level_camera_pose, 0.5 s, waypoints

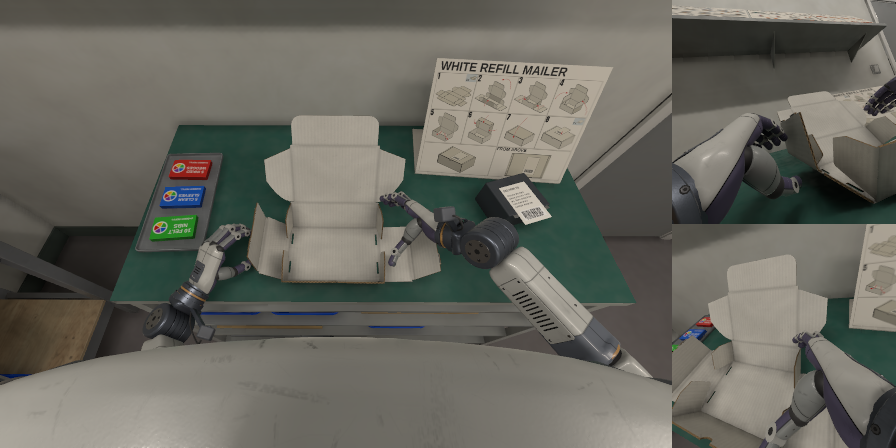R 105 572 314, -73 68 -6, 0 8 100, 96, tips 15 -36 106, 21 130 107, 4 130 108, -12 130 104, -31 125 83. L -204 618 296, 62 47 62, -1 80 -60, 58, tips 15 -10 124, 21 -83 125, 4 -83 125, -13 -83 122, -28 -86 109. Base. Head 0 60. Camera 1485, 0 87 50, 100 0 0
R526643328427568494500508600096t500500500i500500500m500500500r500500500l500500500 L449654324562547562499580440058t500500500i500500500m500500500r500500500l500500500 B500500500 E500500

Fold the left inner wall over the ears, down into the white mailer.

R524644329423564501511512599096t500499500l501500501 Lt500501500l500501500
